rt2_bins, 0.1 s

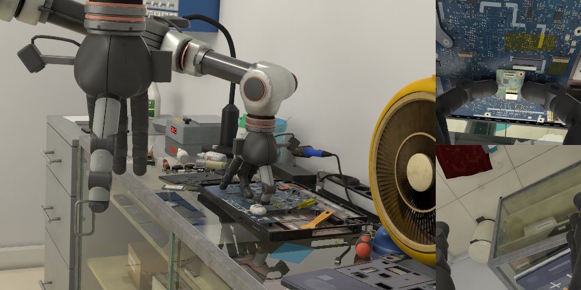R 468 -517 228, 0 0 -100, 0 100 0, 126, tips 0 -75 145, 23 74 147, 0 74 147, -23 74 147. L 666 172 18, -1 3 -100, 41 -91 -3, 21, tips 0 21 129, 23 -96 135, 0 -18 130, -23 -97 134. Base. Camera 564 -1242 411, 2 98 -20, 100 0 6

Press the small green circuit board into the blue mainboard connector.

0 128 128 128 128 128 128 0 128 128 128 128 128 128 128 128 128 128 128 128 128 128 128 128 128 128 200 128 129 128 128 130 129 128 128 128 128 128 128 128 128 128
